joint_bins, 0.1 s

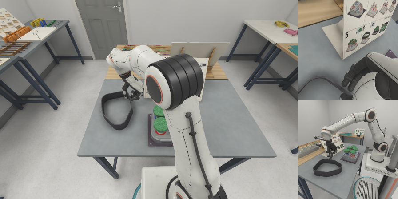R joints -30 27 89 -39 82 86, 592 268 97, -12 36 -93, 25 -89 -38, 15, tips 22 49 175, 33 86 177, 9 85 177, -14 57 92, -30 56 83. Torso joints 528. Base. Camera 21 156 712, 66 -2 -75, -3 -100 0

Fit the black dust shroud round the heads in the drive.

128 128 128 128 128 128 43 128 128 128 128 128 128 128 128 128 128 128 128 128 128 128 128 128 128 128
